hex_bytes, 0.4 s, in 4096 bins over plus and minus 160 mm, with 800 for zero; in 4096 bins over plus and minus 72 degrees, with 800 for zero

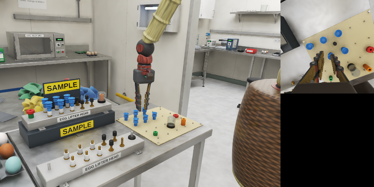R 28 379 984, 0 100 -1, 94 0 34, 23. Base. Camera 1319, 1 31 95, 100 -5 0

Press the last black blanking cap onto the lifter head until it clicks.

9919748E28027FE83AD31800800800
